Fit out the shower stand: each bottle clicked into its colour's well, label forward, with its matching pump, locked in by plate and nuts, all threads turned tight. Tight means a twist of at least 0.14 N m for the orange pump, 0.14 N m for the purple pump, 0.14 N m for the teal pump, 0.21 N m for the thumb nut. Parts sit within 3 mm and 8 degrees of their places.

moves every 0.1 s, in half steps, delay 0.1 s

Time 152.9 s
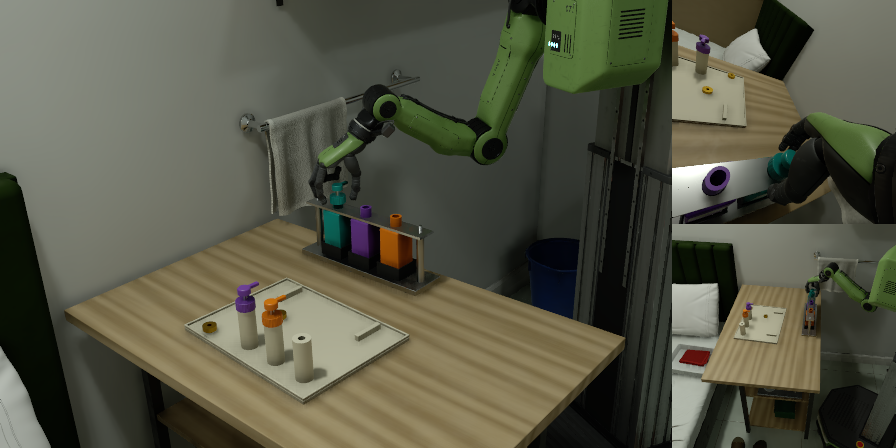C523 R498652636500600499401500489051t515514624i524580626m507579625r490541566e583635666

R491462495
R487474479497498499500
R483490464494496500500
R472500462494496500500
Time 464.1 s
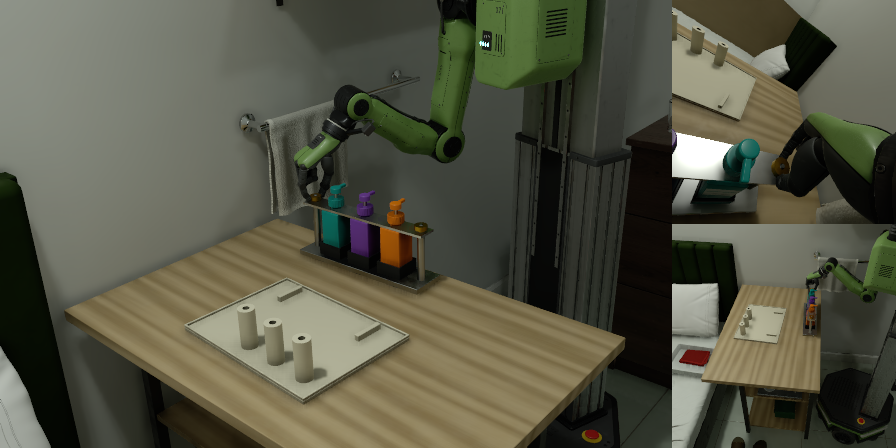C523 R485656647497600505408499460010t509529624i517563625m507545563r490543555e563641689

hold
R501500497510484504500
R500500496519470510500
R501502497522462513500t508529489i503476491
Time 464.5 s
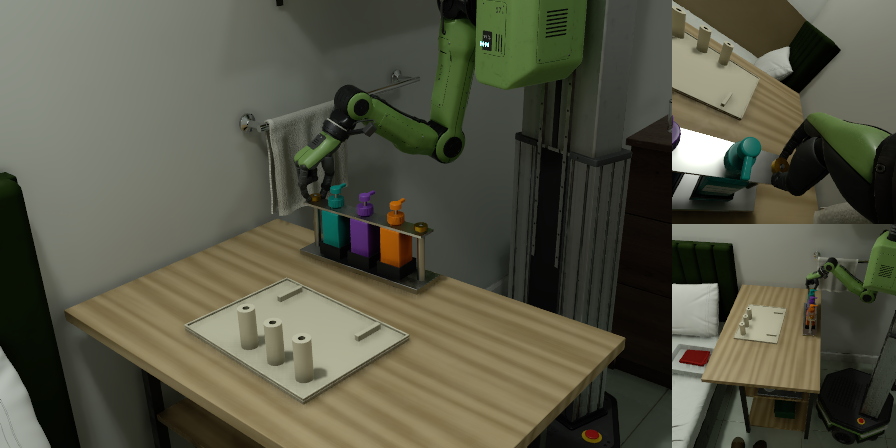C523 R485655647495599509411500454010t517529624i517563625m507545563r490543555e564641689

R503502497520464513500t506531487i504474489
R501502497514476509500t503531487
Rt501529488
R499502498501498502500
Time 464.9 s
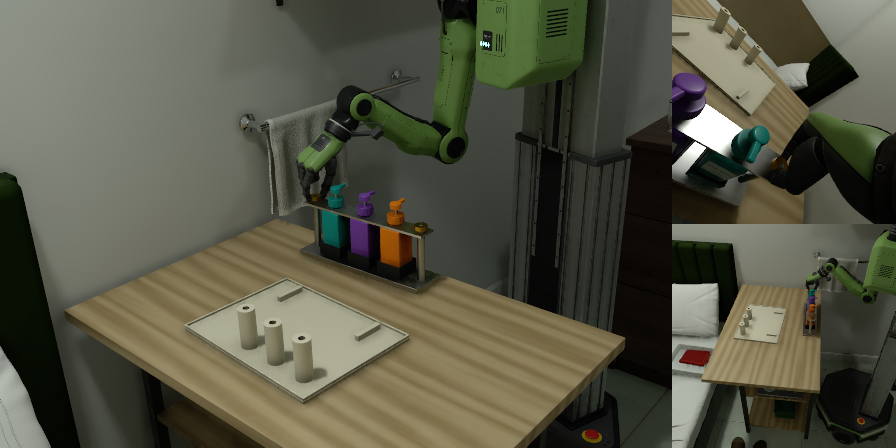C523 R485655647485597519422500437009t522530624i515564625m507545563r490543555e565641687

hold
Rt499528488
hold
Rt506527489i505472488
Rt510523491
Rt510523491
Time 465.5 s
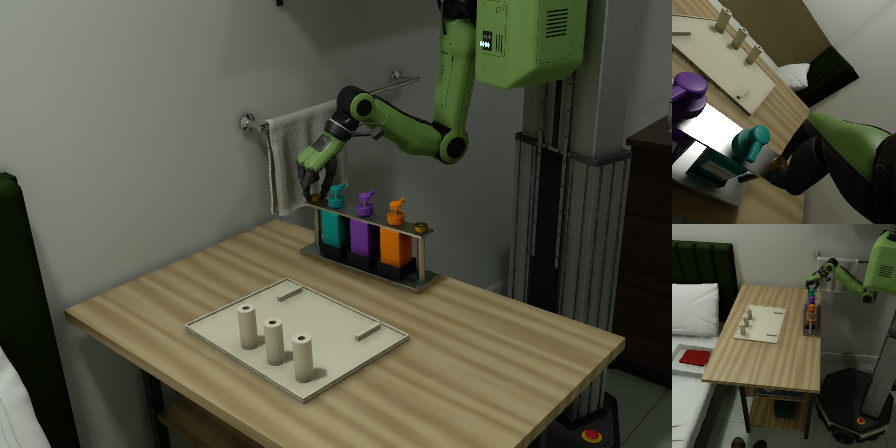C523 R485655647485597519423500437010t522530624i515564625m507545563r490543555e565642687

Rt509523491
Rt508523491
R503504497i502473488
hold
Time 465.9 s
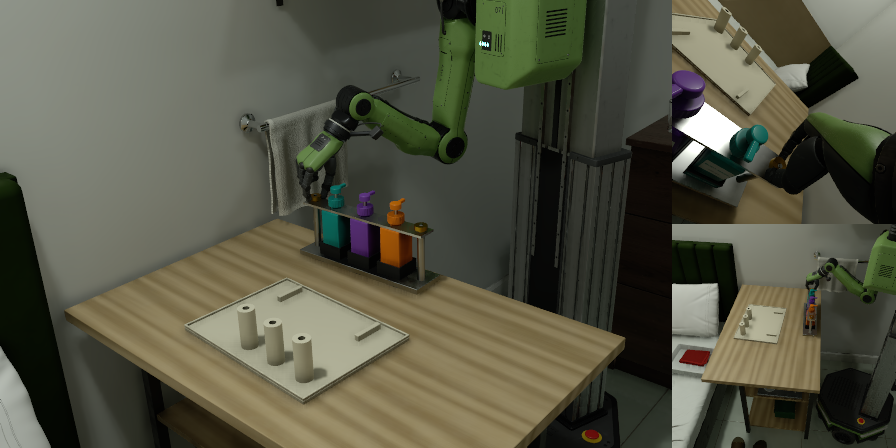C523 R485655647485597519423500436009t528530623i518563625m507545563r490543555e565641687

hold
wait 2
R502504499497506497500
R502504499494512496500
R501504502491516495500
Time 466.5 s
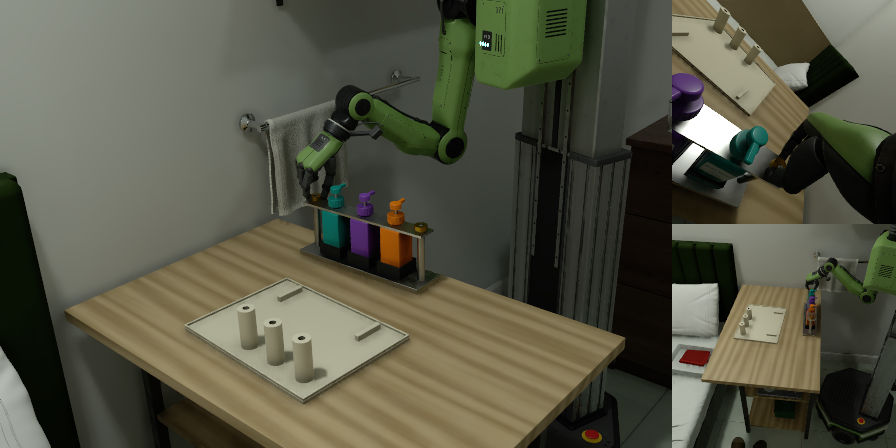C523 R485655647486597518421501438009t528530623i518563625m507545563r490543555e565641687

R501504502491516495500
Rt507523491
Rt504518493
R506500504500502500500t500508496
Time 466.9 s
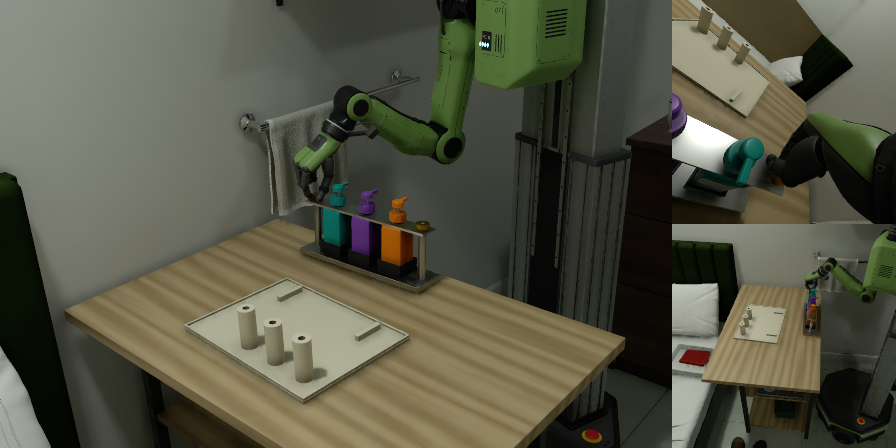C523 R484656646491598514417500445000t535549616i519548620m507545563r490543555e564641687

R505498507t499502499
Rt498502500
R503498503
hold
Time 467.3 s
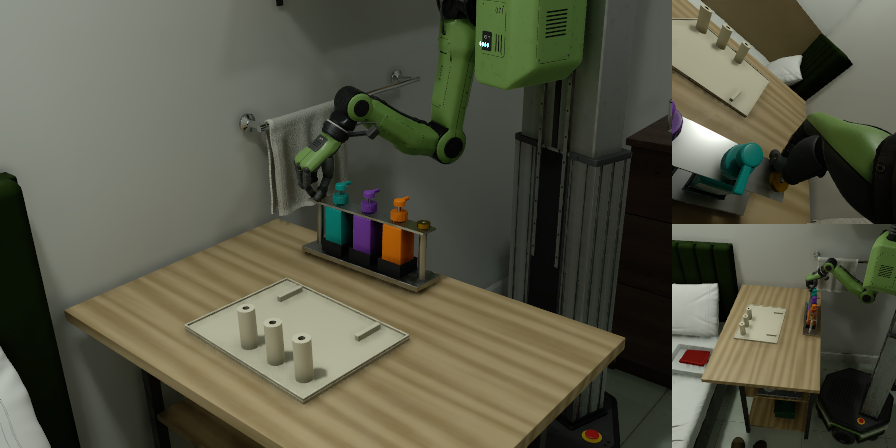C523 R485656647491599514416500445000t534552615i519545618m507545563r490543555e564641688

hold
hold
hold
hold
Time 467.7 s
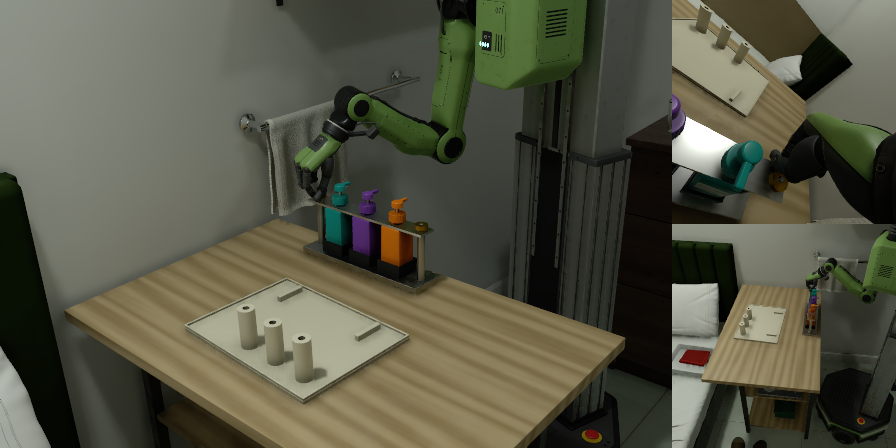C523 R485656647491599514416500445000t534553615i519545618m507545563r490543555e564641688

R503498501
hold
hold
hold
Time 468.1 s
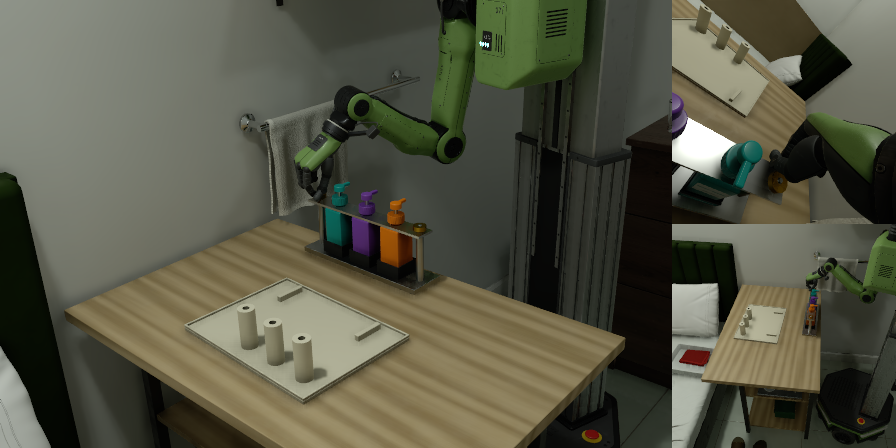C523 R485655647490599514416500445000t534552615i519543617m507545563r490543555e564641688

hold
hold
hold
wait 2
R503492501
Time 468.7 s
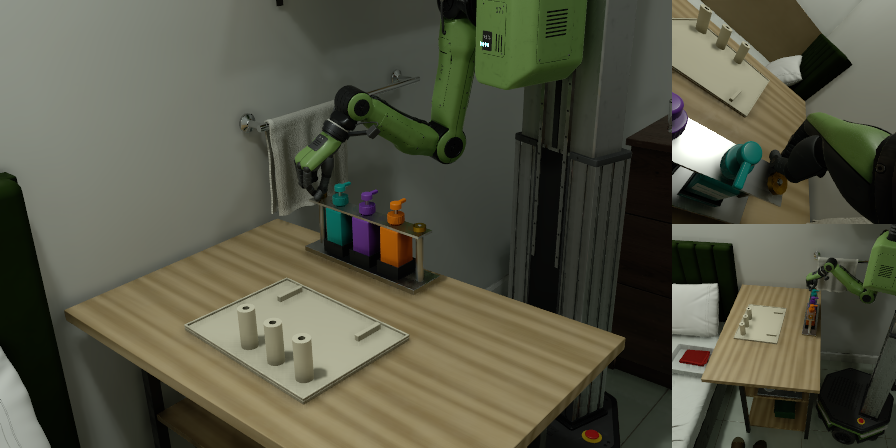C523 R485655647491599514416500445000t534552615i520542617m507545563r490543555e564641688

R503484501
R502478499
R500478500
R499482498
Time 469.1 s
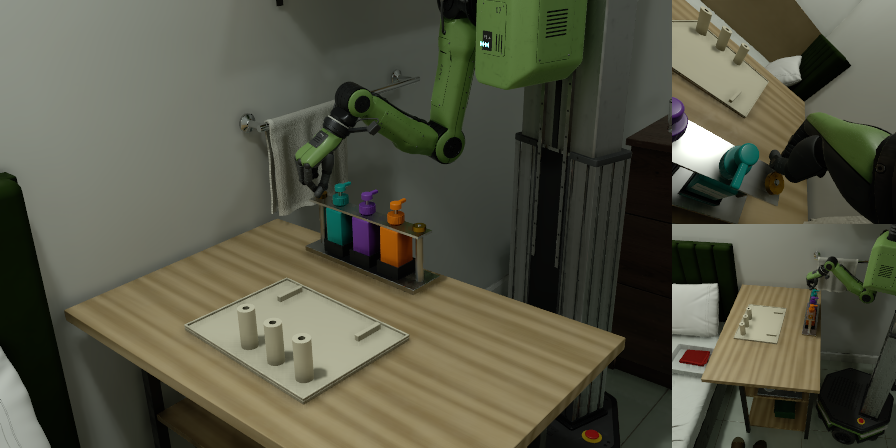C523 R485653647491599514416500445000t534552616i520539615m507545563r490543555e563641687

R497486499
Rt499501499
hold
hold
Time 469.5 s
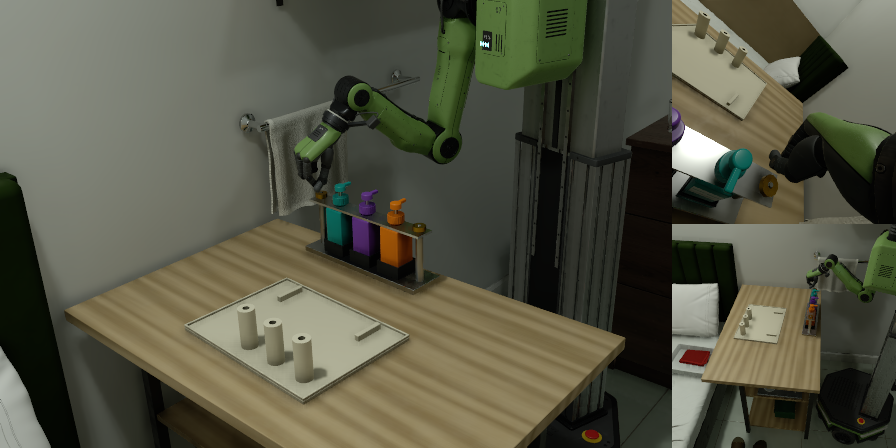C523 R485650647490598514416500445000t534552615i520539615m507545563r490543555e561641686

R504498505497504499500t483472509i496531510m499499511r500497510
R508496510495510498500
R509496512495512498500t485476507i497526508
R508498510495510498500t493490502i498508502r500500503
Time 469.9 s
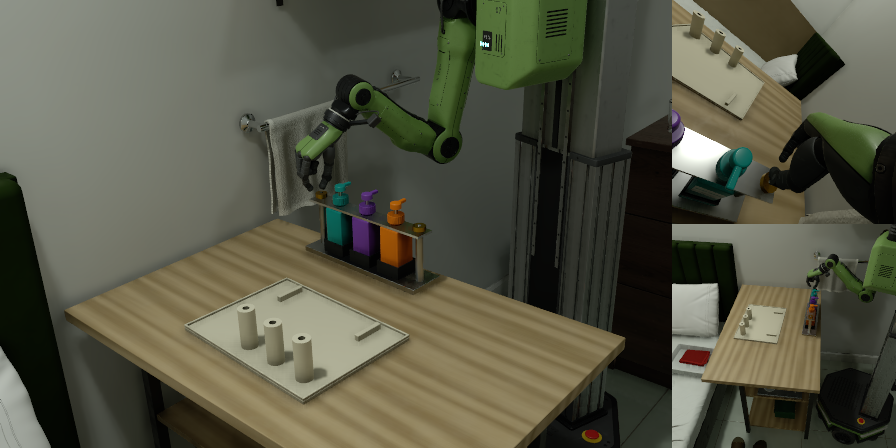C523 R486650648492599513414499449010t520529623i517566625m506543573r490540564e562641687

R506500509497510497500m500500501
R505502507497510497500t498499500
R506504509497510497500
R506504509495510498500
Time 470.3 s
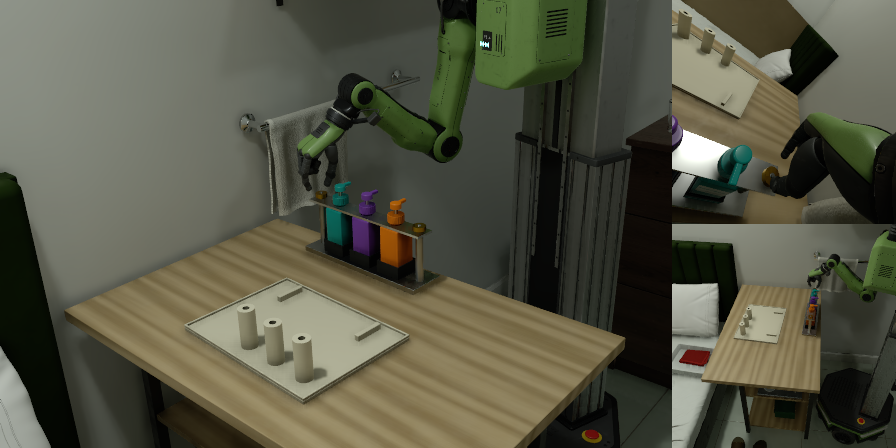C523 R487650649495599510411500455018t515524624i515570626m506543574r490540566e562641690

R507508506
R505512502
hold
hold
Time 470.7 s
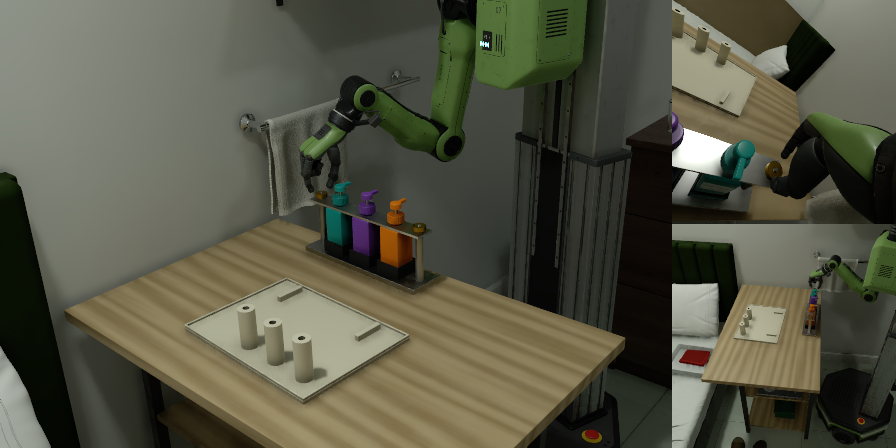C523 R489652651496600509409500459018t515524624i515570626m506543574r490540566e564641692

R500500500
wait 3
R500508500
R500518500
R500520500
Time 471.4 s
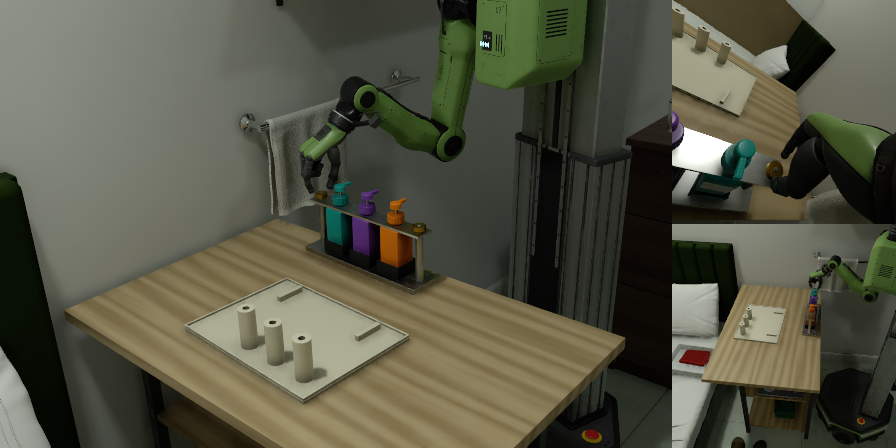C523 R489652651496600508409500458018t515524624i515570626m506543574r490540566e565641692

R500514500
hold
hold
hold
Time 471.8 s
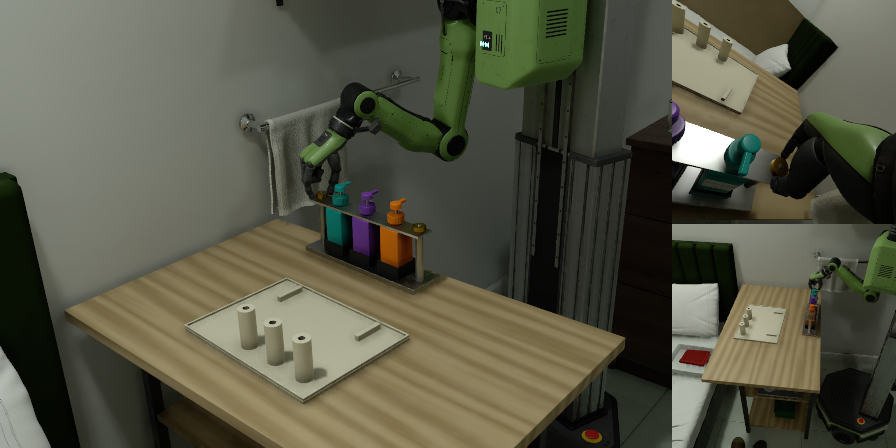C523 R489655651496600508409500458018t515524624i515570626m506543574r490540566e566641693

R502502499497500503500
R504504500495500509500
hold
R502500499497500503500
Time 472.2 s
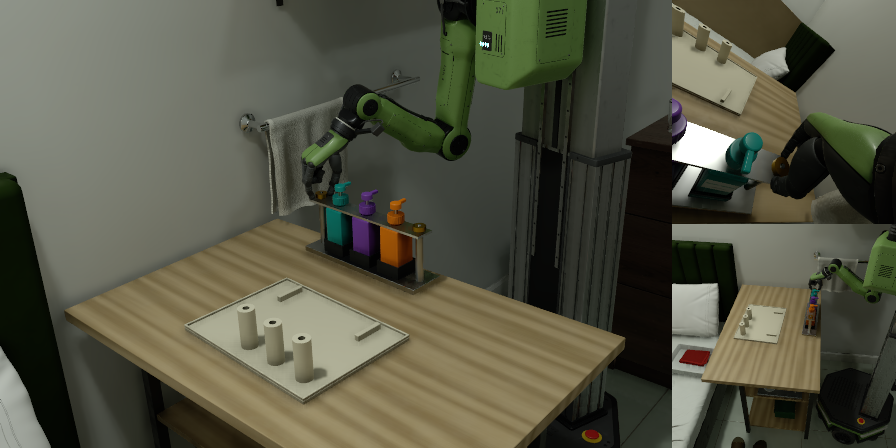C523 R489656651492600506409496458018t515524624i515570626m506543574r490540566e568641694

hold
R500500500
hold
hold
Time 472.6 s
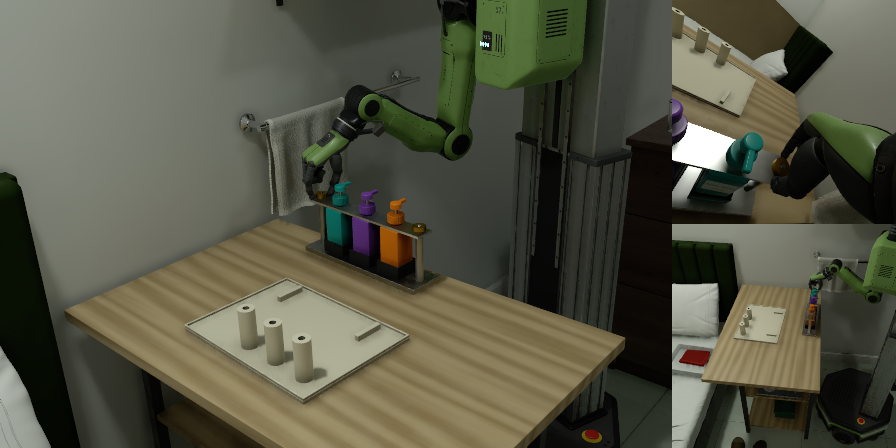C523 R489656651492600505409495459018t515524624i515570626m506543574r490540566e569642694

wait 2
Rt500504500i500494499
hold
Rt500504500i500494500
Rt500504500i500501500
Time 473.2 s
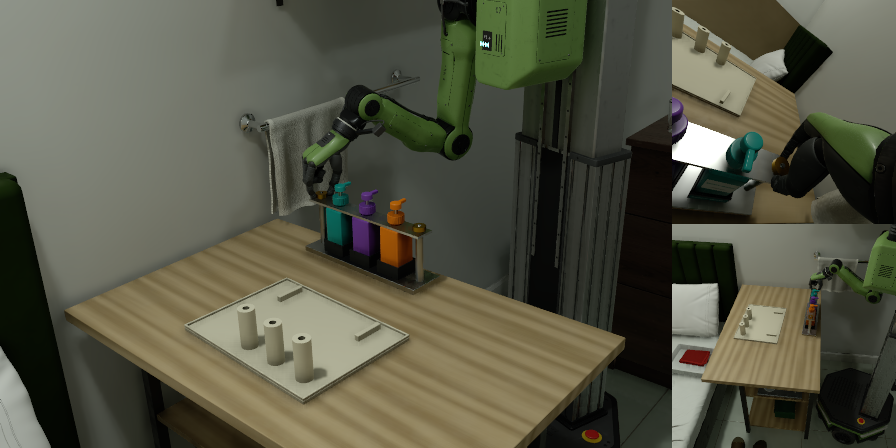C523 R489656651492599506409495459014t515526624i515566625m506543574r490540566e569642695

Rt501513497i502488497m500500499r500500499
Rt502527490i504474489m500500497r500500497
Rt504537483i506464482
Rm500500497r500500497
Rt504539482i507464482m500500497r500500497
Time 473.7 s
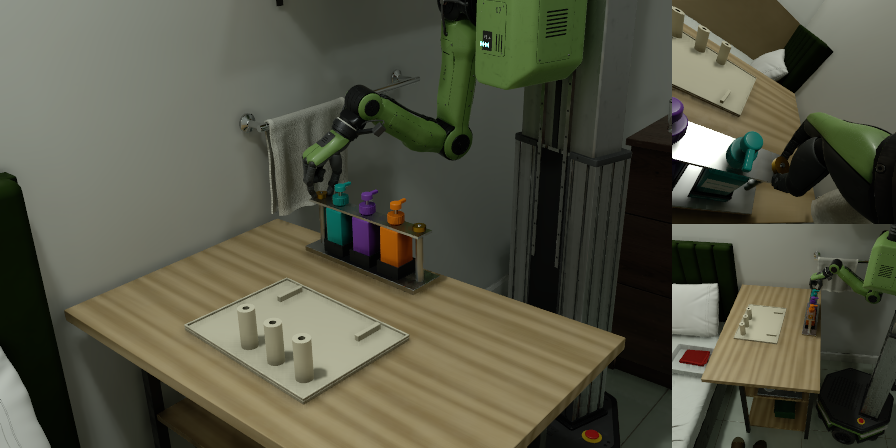C523 R489656651492600506409495459011t515528624i515565625m506544571r490540563e569642695

Rt505538482m500500497
Rt504538483i506464483m500500497r500500497
Rt504536484i506466484m500500497r500501497
Rt504534486i506468486m500500497
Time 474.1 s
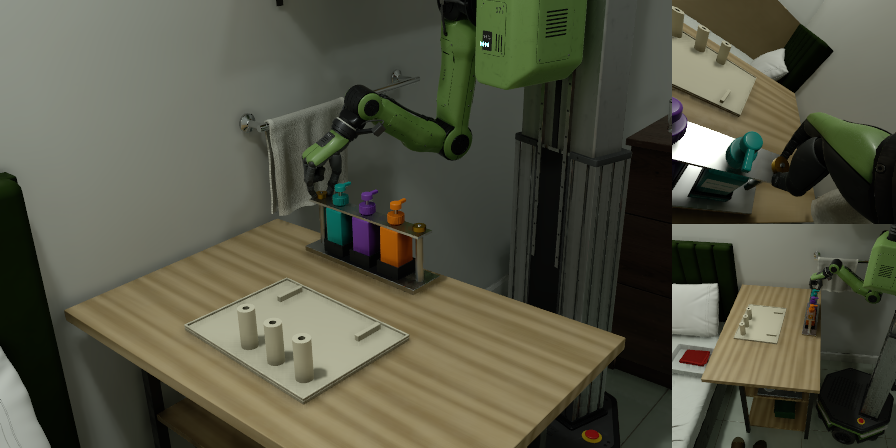C523 R489656651492600506409495459011t515528624i516564625m506544568r490540560e569642694

Rt511533486
Rt515533486r500500499
hold
Rt515533486i506469486
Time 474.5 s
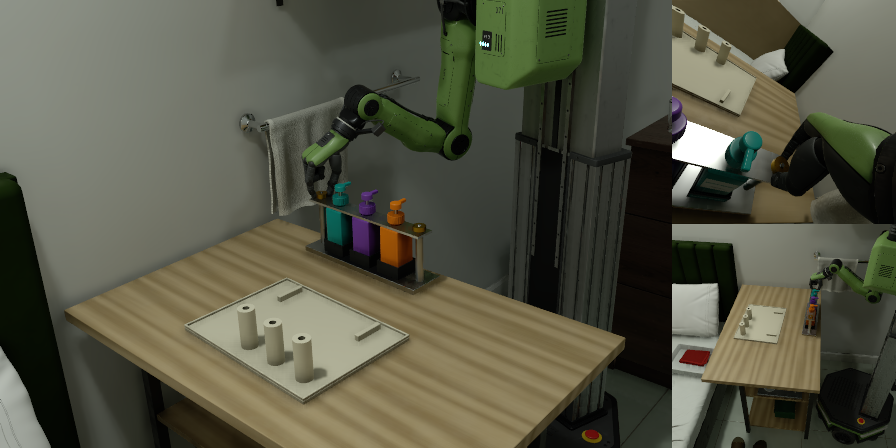C523 R489656651492599506409495458011t516528625i515564625m506544565r490541558e569641694

R501500497
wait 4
Rt514533486
hold
hold
R501498497493510499500t513534486
R501498497488516496500
